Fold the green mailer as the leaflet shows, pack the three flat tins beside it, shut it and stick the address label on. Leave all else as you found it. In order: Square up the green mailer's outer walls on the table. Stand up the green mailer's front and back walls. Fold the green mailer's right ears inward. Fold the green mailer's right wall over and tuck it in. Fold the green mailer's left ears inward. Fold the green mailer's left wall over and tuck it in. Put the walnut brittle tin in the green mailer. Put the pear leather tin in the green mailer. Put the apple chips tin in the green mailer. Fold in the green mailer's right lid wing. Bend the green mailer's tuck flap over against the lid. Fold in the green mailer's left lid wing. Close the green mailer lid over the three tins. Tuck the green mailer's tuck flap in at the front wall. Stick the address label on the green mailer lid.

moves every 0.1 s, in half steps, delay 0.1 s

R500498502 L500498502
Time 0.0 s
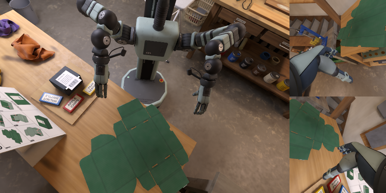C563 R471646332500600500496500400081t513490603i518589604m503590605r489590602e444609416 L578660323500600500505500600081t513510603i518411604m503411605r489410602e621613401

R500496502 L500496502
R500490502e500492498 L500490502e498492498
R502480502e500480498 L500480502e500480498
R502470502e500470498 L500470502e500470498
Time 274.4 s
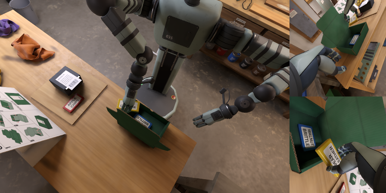C563 R497668320476597504485500401050t513508605i518571605m504571605r490567602e471573371 L579660303480598509587514547026t513480604i517441605m504441605r490441602e668605347

R556500463500540500500
R556502463500540500500e606516463
R556516465498538498500e604528467
R552534467498534500500
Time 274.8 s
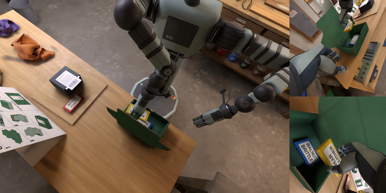C563 R509669312478597511457500410050t513508605i518571605m504571605r490567602e493576360 L579660303480598509587514547026t513480604i517441605m504441605r490441602e668605347

R533560480500522500500
R514578493500510500500
R500574500e513566483
R498560502498500500500e503556488
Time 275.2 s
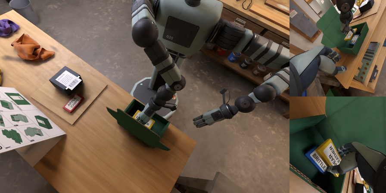C563 R516684308480597514445501417050t513508605i518571605m504571605r490567602e507591354 L579660303480598509587514547026t513480604i517441605m504441605r490441602e668605347

R498544504
R500530504
R500514502
hold
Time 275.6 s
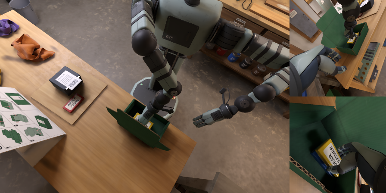C563 R515692308480597514445500417050t513508605i518571605m504571605r490567602e508597353 L579660303480598509587514547026t513480604i517441605m504441605r490441602e668605347

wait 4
R498498504
hold
hold
hold
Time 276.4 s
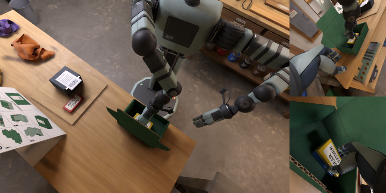C563 R515692308480597513445500416050t513508605i518571605m504571605r490567602e508597353 L579660303480598509587514547026t513480604i517441605m504441605r490441602e668605347

Rt499515498i500491499m500495499r500498500
Rt501500500i500499500m500499500r500499500
Rt500499500i500501500m500501500r500501500
hold
Rt500501500i500501500m500501500r500503500
Rt499500500i500501500m500502500
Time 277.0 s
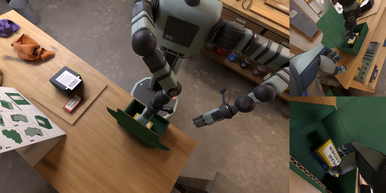C563 R515692308480597513445500416055t514505605i518572605m504572605r490568602e508597353 L579660303480598509587514547026t513480604i517441605m504441605r490441602e668605347

Rt500496500i500505500m500505500r500506500
Rt499493500i500508500m500507500r500509500
Rt500495500i499506500m500504500
Rt500498500i499502500m500501500
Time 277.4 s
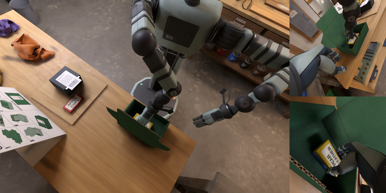C563 R515692308480597513445500416065t513501605i518578606m504578605r490575602e508597353 L579660303480598509587514547026t513480604i517441605m504441605r490441602e668605347

Rt500501500i499498500
Ri500498500
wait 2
R498462504t500498500i500502500m500502500r500503500
R498424504
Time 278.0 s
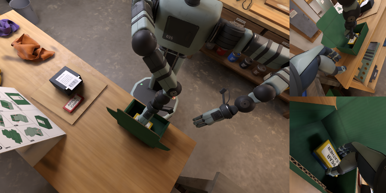C563 R515691308480597514445500416065t513501605i518577605m504578605r490578602e507595353 L579660303480598509587514547026t513480604i517441605m504441605r490441602e668605347

R494400508500498500500i500502500r500502500
R485400515500492498500
R465424528500478496500e442420533
R446456543502468496500e420428542
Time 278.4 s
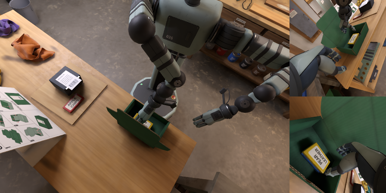C563 R513671309480597512449500414068t513499605i518580606m504580605r490580602e499578358 L579660303480598509587514547026t513480604i517441605m504441605r490441602e668605347

R435480553502462494500
R435488555502462494500
R435492553502462494500
R437492553502462494500
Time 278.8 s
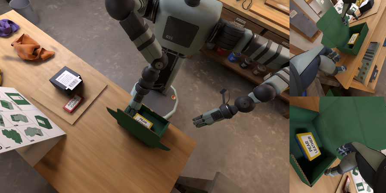C563 R502667318481598508471503404069t513498605i518580606m504580605r490580602e483570366 L579660303480598509587514547026t513480604i517441605m504441605r490441602e668605347

R437492555502462492500
R437492553502462492500
R433494551502460494500e384528610
R432494547504460494500e398538617
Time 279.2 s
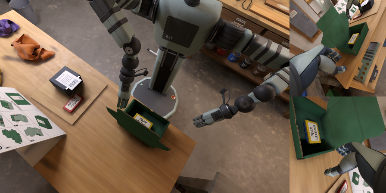C563 R488665330485599504502505400069t513498605i518580606m504580605r490580602e453571390 L579660303480598509587514547026t513480604i517441605m504441605r490441602e668605347

R430494539502462494500e418544616
R428496528502462494500e439546605
R425498518502460494500
R423500510502460494500
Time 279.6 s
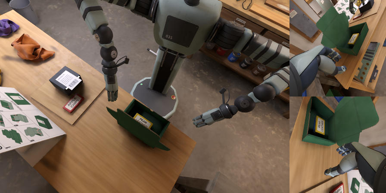C563 R475665337488599502527505404069t513498605i518580606m504580605r490580602e441578408 L579660303480598509587514547026t513480604i517441605m504441605r490441602e668605347

R418500500500460494500
R416502492502460494500
R415504486502462494500
R415504480502462494500
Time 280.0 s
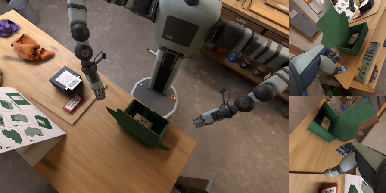C563 R458665336492600500554504416069t513498605i518580606m504580605r490580602e437583417 L579660303480598509587514547026t513480604i517441605m504441605r490441602e668605347

R415504478502460494500
R415504478500460494500
R413512478500462494500
R419522480500464494500
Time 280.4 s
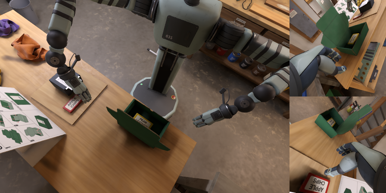C563 R437667331498600499578501437069t513498605i518580606m504580605r490580602e440587402 L579660303480598509587514547026t513480604i517441605m504441605r490441602e668605347

R445544487502474496500
R474558495500488500500
R492540500
R500512504
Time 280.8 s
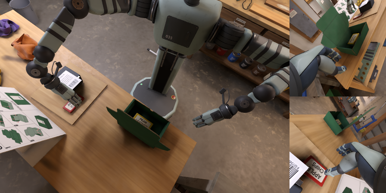C563 R427677328500600500587500450069t513498605i518580606m504580605r490580602e442597392 L579660303480598509587513547026t513480604i517441605m504441605r490441602e668605347

R502498504
hold
hold
hold
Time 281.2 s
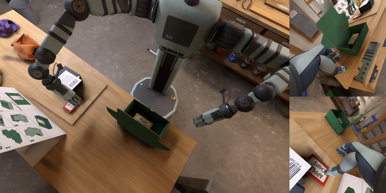C563 R427677328500600499587500450069t513498605i518580606m504580605r490580602e442597392 L579660303480598509587514547026t513480604i517441605m504441605r490441602e668605347

R502498500
R502498500
hold
hold
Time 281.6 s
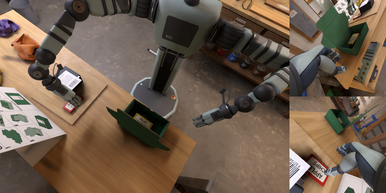C563 R427677328500600499587500450069t513498605i518580606m504580605r490580602e442598392 L579660303480598509587514547026t513480604i517441605m504441605r490441602e668605347

R504498502500498500500t500498500i500502500m500503500r500502500
R506496502502496500500t500495500i500506500m500506500r500506500
R508494502t500492499i500507499m500509500r500509500
R506498504500496500500t500493499i500507499m500508500r500508500
R496516508
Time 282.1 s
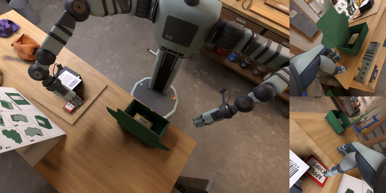C563 R428677328500600500587500452079t513494604i518586605m503585606r490586602e442597391 L579660303480598509587514547026t513480604i517441605m504441605r490441602e668605347

R487536511
R481548513
R481550515
R487546513
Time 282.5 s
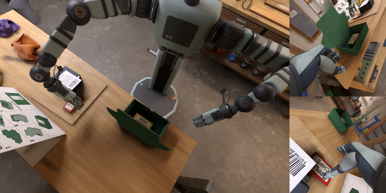C563 R426683329500600500588500453081t513490603i518587605m503590606r490590602e442602390 L579660303480598509587514547026t513480604i517441605m504441605r490441602e668605347

R492540510
R496538506
R498534504500500500500
R500520502
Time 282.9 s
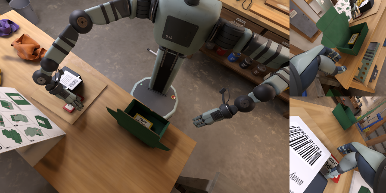C563 R423693331500600500588500453081t513490603i518587605m503590606r490590602e443613388 L579660303480598509587514547026t513480604i517441605m504441605r490441602e668605347

hold
hold
hold
R502498504
Rt500506501i500498500m500498499r500498500
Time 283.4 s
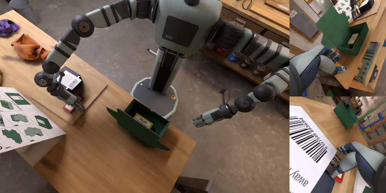C563 R423695331500600500588500453081t513490603i518587605m503590606r490590602e444614388 L579660303480598509587514547026t513480604i517441605m504441605r490441602e668605347

Rt500509501i500495500m500495499r500495500
Rt500509501i500496500m500495500r500495500
Rt500506500i500499499m500494500r500495500
Rt500506500m500494500r500495500
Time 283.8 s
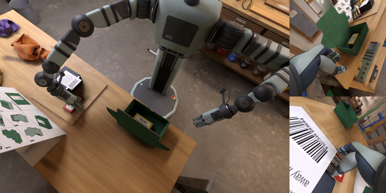C563 R423695331500600500588500453072t513498604i517580607m503585605r490586602e443614388 L579660303480598509587514547026t513480604i517441605m504441605r490441602e668605347

Rt500506500i500503498m500495500r500495500
Rt499507500i500508498m500494500r500495500
Rt500507500m500494500r500495500
Rt500506500m500495500r500495500
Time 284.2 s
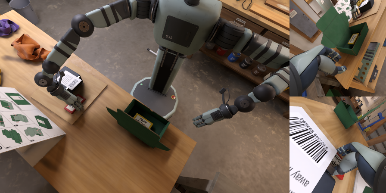C563 R423695331500600500588500453063t513505604i517582606m504578605r490580602e443614388 L579660303480598509587514547026t513480604i517441605m504441605r490441602e668605347

Rt500505500m500495500r500495500
Rt500505500m500495500r500495500
Rt499500500m500500501r500499500
Rt500510500i500494502m500497500r500501500
Rt501521497i500488503m500494500
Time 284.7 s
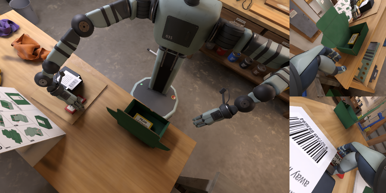C563 R423695331500600500588500453060t513508604i517587605m504574605r490574602e443614388 L579660303480598509587514547026t513480604i517441605m504441605r490441602e668605347

Rt502529494i500483503m500491499
Rm500489498r500496500
Rt501525494i500489501m500485498r500494500
Rr500493500
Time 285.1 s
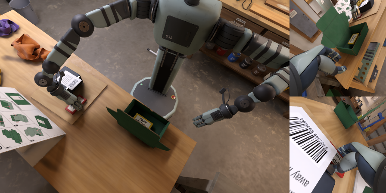C563 R423695331500600500588500453051t514514604i517578607m503576606r490576602e443614388 L579660303480598509587514547026t513480604i517441605m504441605r490441602e668605347

hold
Rt500526493m501486498
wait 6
R502494502
R504478502
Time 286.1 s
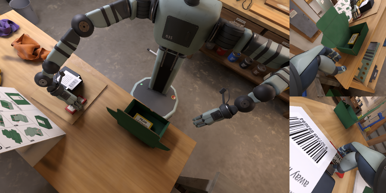C563 R423695331500600500588500453051t514513605i517577607m503575605r489575602e443614388 L579660303480598509587514547026t513480604i517441605m504441605r490441602e668605347

R506458500
R512438495t498526493
R522428491
R525430487
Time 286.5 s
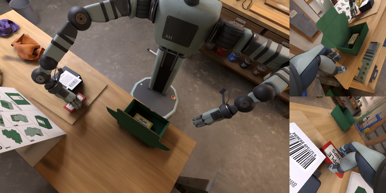C563 R425686330500600500588500453051t513513605i517577607m503575605r489575602e442607389 L579660303480598509587514547026t513480604i517441605m504441605r490441602e668605347

R523442489
R514466495500502500500
hold
hold
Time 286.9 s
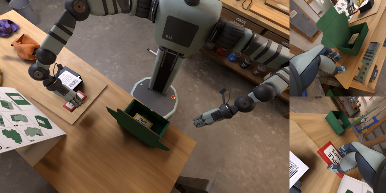C563 R429676328500600500588500452051t513513605i517577607m503575605r489575602e442596391 L579660303480598509587514547026t513480604i517441605m504441605r490441602e668605347

hold
R508466504500502500500
R520438509500508500500
R543440516498522500500
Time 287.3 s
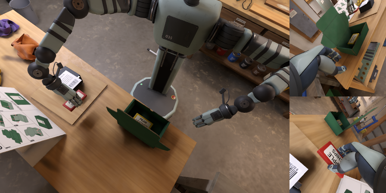C563 R429672328500600500587500451051t513513605i517577607m503575605r489575602e442594392 L579660303480598509587513547026t513480604i517441605m504441605r490441602e668605347

R569466526500532500500
R581484528500538500500e482472577
R581492528500538498500e482490573
R581494526500538498500e485500565
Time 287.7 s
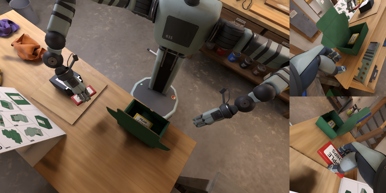C563 R446666334500600500571500429051t513513605i517577607m503575605r489575602e438584410 L579660303480598509587514547026t513480604i517441605m504441605r490441602e668605347

R581494524500538500500
R583494522500538500500
R581494518498538500500
R578496510498538500500
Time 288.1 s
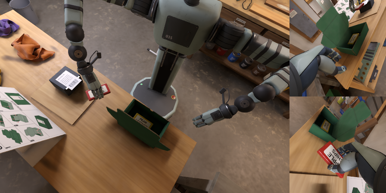C563 R461665338500600500551500414051t513513605i517577607m503575605r489575602e437584418 L579660303480598509587514547026t513480604i517441605m504441605r490441602e668605347

R574498500500538500500
R573500490500538498500
R571502480498538498500
R568502471500540500500
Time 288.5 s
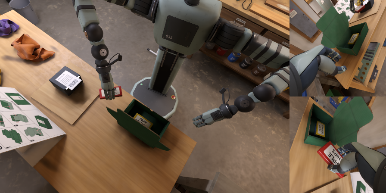C563 R476665337501600500525500403051t513513605i517577607m503575605r489575602e438581414 L579660303480598509587514547026t513480604i517441605m504441605r490441602e668605347

R564502465500540500500
R564504459498538500500
R564504455498538500500
R562504453498540498500
